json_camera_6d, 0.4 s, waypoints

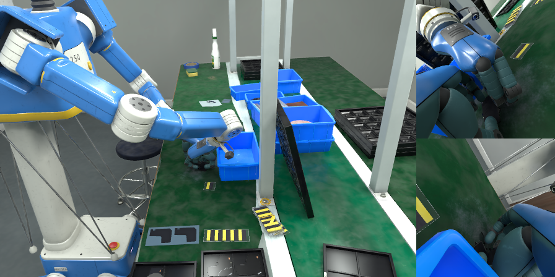R -24 105 1213, 8 70 71, -100 2 9, 10, tips 18 28 107, 18 63 108, 6 43 74. L -29 85 1236, 24 89 38, -90 5 44, 18, tips 17 -24 107, 17 -70 108, 7 -44 74. Base. Camera 1345, -5 -89 -46
{"right": {"position": [-0.024, 0.105, 1.213], "rotation": [-0.050, 0.715, -0.698, -0.995, 0.023, 0.094], "gripper": 0.010, "thumb": [0.018, 0.028, 0.107], "index": [0.018, 0.063, 0.108], "middle": [0.006, 0.043, 0.074]}, "left": {"position": [-0.029, 0.085, 1.236], "rotation": [-0.374, 0.448, -0.812, -0.896, 0.050, 0.441], "gripper": 0.018, "thumb": [0.017, -0.024, 0.107], "index": [0.017, -0.070, 0.108], "middle": [0.007, -0.044, 0.074]}, "base": [0.000, 0.000, 0.000]}

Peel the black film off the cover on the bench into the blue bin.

{"right": {"position": [-0.023, 0.105, 1.212], "rotation": [-0.148, 0.693, -0.705, -0.985, -0.036, 0.171], "gripper": 0.023, "thumb": [0.018, 0.018, 0.109], "index": [0.016, 0.070, 0.108], "middle": [0.006, 0.044, 0.074]}, "left": {"position": [-0.029, 0.082, 1.243], "rotation": [-0.425, 0.437, -0.793, -0.885, -0.018, 0.465], "gripper": 0.018, "thumb": [0.017, -0.024, 0.107], "index": [0.017, -0.070, 0.107], "middle": [0.007, -0.044, 0.074]}, "base": [0.000, 0.000, 0.000]}
